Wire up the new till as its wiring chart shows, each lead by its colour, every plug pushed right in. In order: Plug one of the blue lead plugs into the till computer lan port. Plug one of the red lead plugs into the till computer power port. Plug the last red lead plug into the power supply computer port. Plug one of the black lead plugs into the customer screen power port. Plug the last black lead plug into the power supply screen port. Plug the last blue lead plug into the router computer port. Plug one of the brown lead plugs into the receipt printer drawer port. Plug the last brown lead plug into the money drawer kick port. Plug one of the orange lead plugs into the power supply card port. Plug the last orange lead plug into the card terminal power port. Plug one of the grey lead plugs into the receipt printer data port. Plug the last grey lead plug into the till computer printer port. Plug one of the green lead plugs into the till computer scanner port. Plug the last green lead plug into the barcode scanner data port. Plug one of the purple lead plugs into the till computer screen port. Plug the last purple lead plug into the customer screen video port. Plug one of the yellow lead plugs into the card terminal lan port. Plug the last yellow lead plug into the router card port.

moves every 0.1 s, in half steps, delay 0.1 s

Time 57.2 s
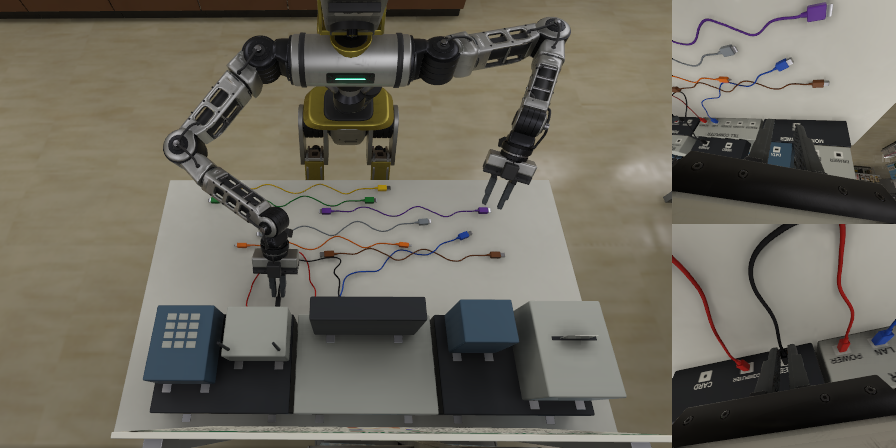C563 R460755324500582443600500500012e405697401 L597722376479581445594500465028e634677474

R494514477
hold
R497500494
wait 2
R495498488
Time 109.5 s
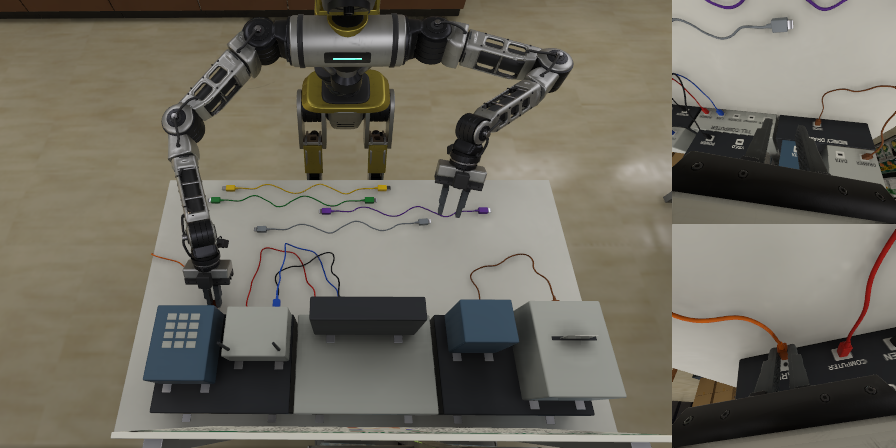C563 R418758320500582443600500500012e401695420 L569722369488581443598500479033e630679448

hold
hold
hold
hold
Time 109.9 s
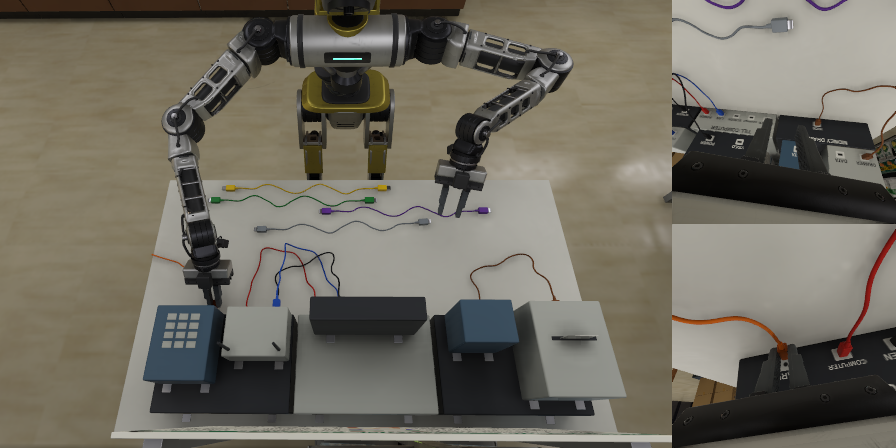C563 R418758320500582443600500500012e401695420 L569722369488581443598500479033e630679448

hold
hold
R499500497
R497498494
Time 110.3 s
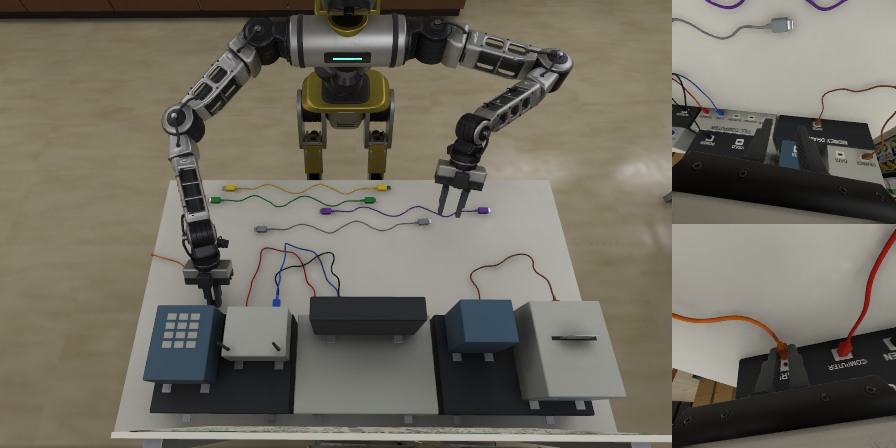C563 R418758320500582443600500500012e401695420 L569722369488581443598500479033e630679448

R496496491498500499500
R496496491
R498498490
R499500488
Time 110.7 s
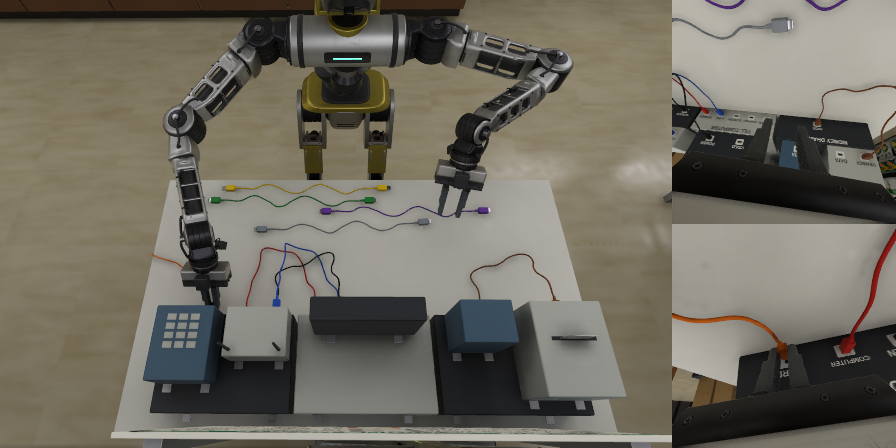C563 R417757318500582442600500500012e402695419 L569722369488581443598500479033e630679448

R499500488
R498500490
R501498489498500499500
R501500489
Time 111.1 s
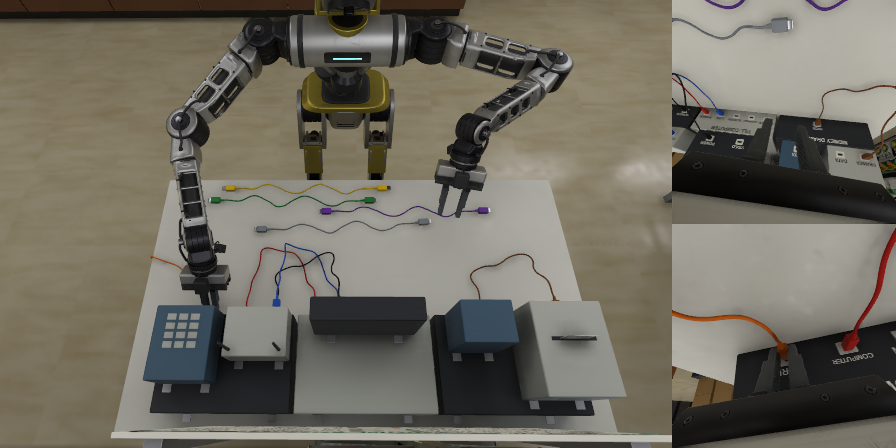C563 R416757316500582442600500500012e404696417 L569722369488581443598500479033e630679448

R502500488
R501500485
R502500483497500501500
R503500481
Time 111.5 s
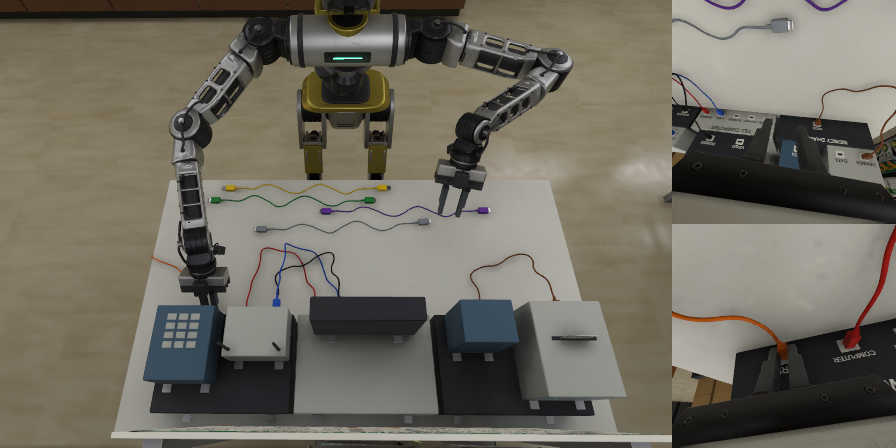C563 R416757315500582443600500500012e406696416 L569721370488581442598500479033e630679448

R500500482
R502500488
hold
hold
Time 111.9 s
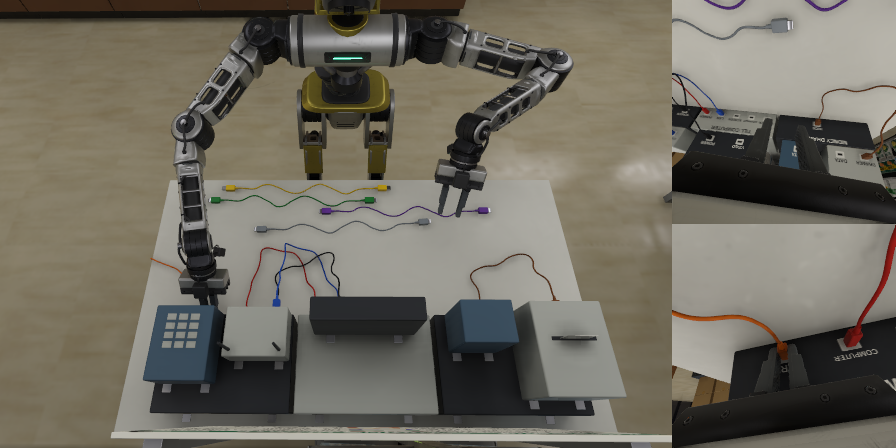C563 R416757313500582442600500500012e408696415 L569721370488581443598500479033e630679448

hold
hold
hold
hold
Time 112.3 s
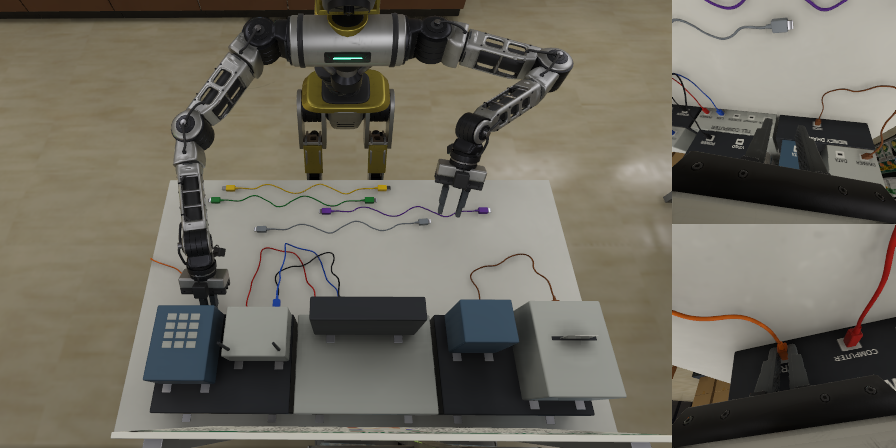C563 R416757313500582442600500500012e408696415 L569721370488581442598500479033e630679448

R502500488
R501500485494500499500
R502500483
hold
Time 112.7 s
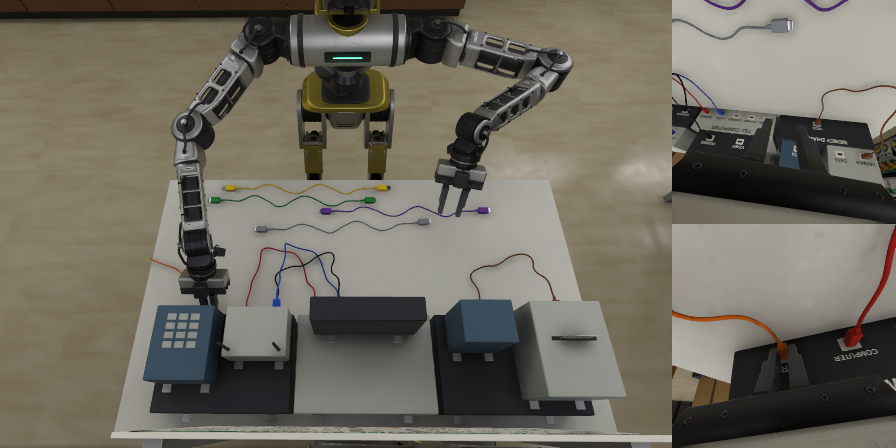C563 R416757313500582442600500500012e408696415 L569721370488581442598500479033e630679448

hold
hold
hold
hold
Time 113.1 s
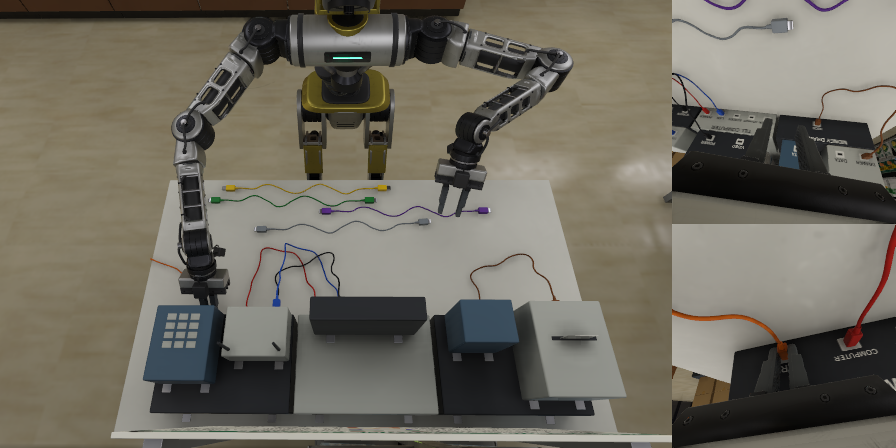C563 R416757313500582442600500500012e408696415 L569721370488581442598500479033e630679448

hold
hold
hold
hold
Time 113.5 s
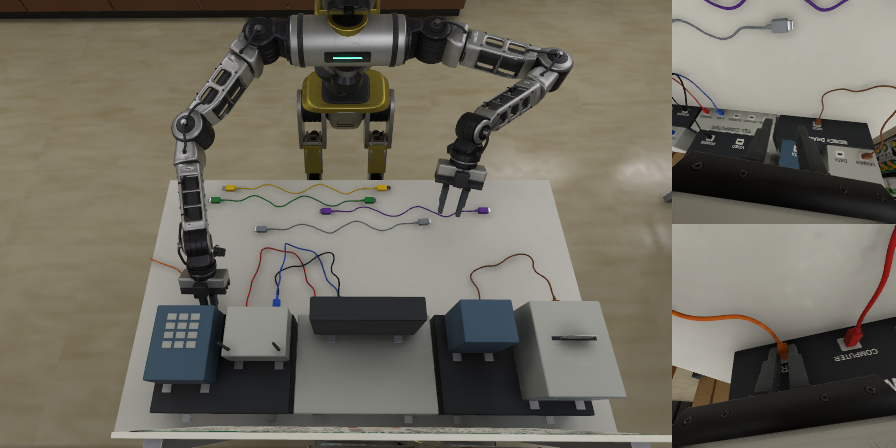C563 R416757313500582442600500500012e408696415 L569721370488581442598500479033e630679448

hold
hold
hold
hold
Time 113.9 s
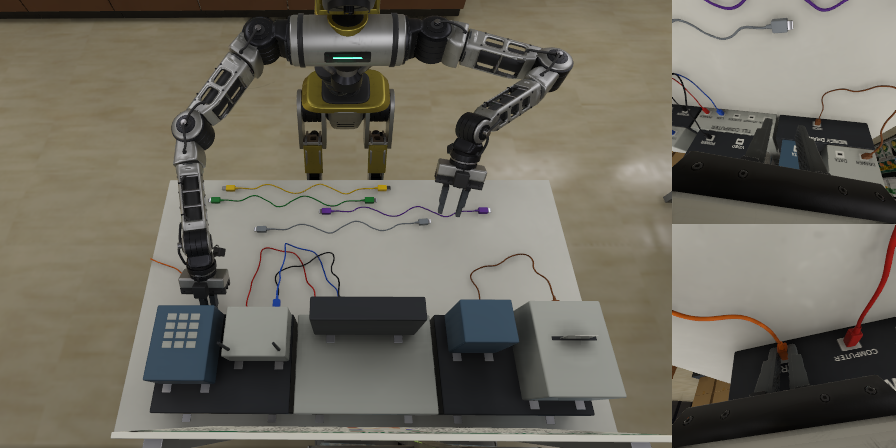C563 R416757313500582442600500500012e408696415 L569721370488581442598500479033e630679448

hold
hold
hold
hold
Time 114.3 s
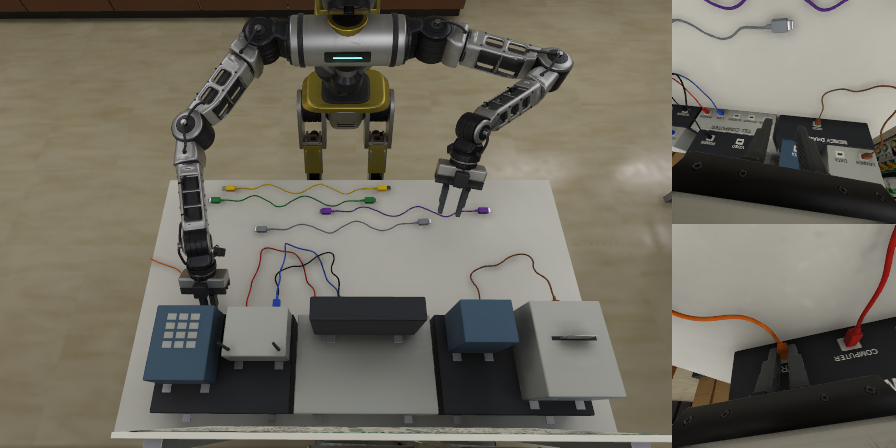C563 R416757313500582442600500500012e408696415 L569721370488581442598500479033e630679448

hold
hold
hold
hold
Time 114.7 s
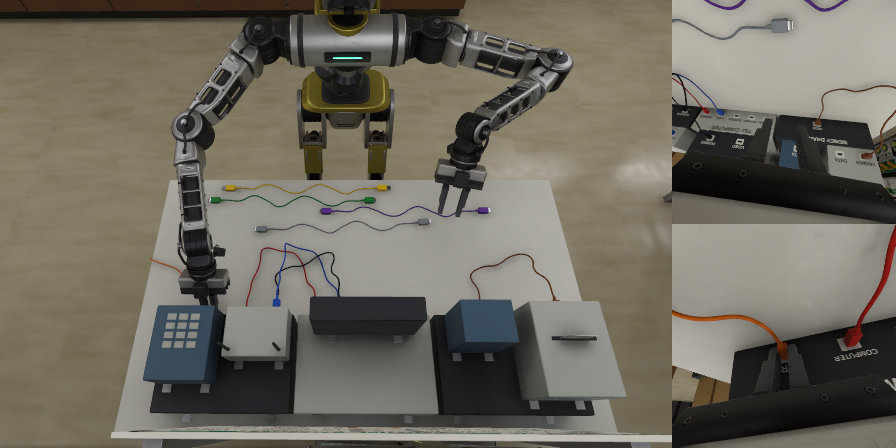C563 R416757313500582442600500500012e408696415 L569721370488581442598500479033e630679448

hold
hold
R501500489e498494504
R499500497494498499516
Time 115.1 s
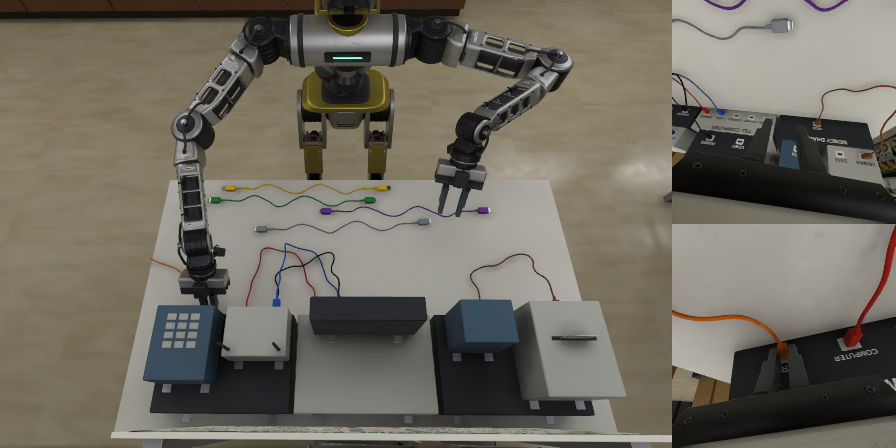C563 R416757313500582442600500500012e408696415 L569721370488581442598500479033e630679448

R501500498
hold
hold
R498498504
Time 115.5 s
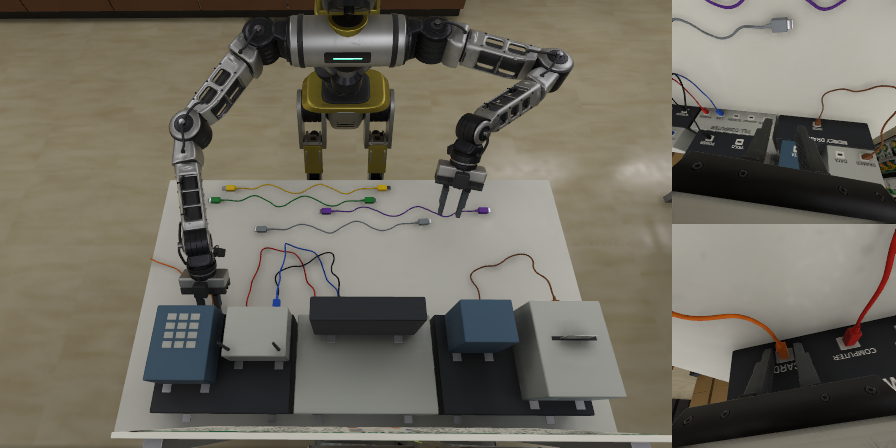C563 R417757313501580440600499501028e406696415 L569722369488581443598500479033e630679448

R498484517500502500500
R498466533500506500500
R495450552500522500500
R490446565503540499500
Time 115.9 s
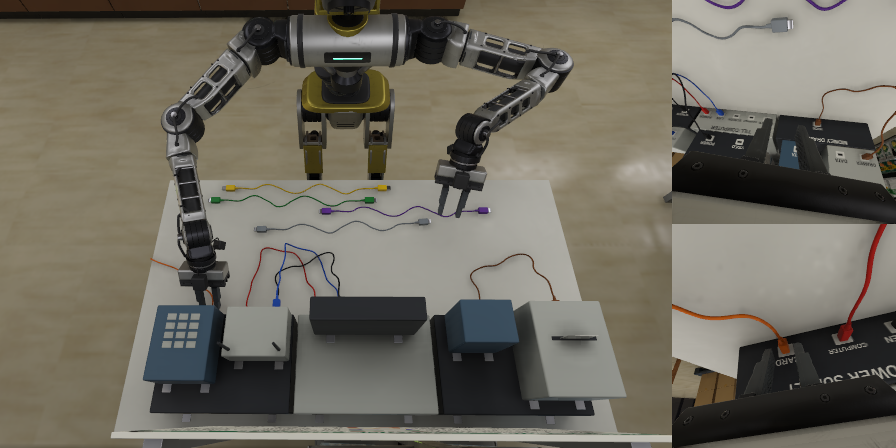C563 R416752318498580440600500497028e402694419 L569722369488581443598500479033e630679448

R477454565504554497500
R459466560504562497503
R439484551505564496500
R422496545505564496500e489492512
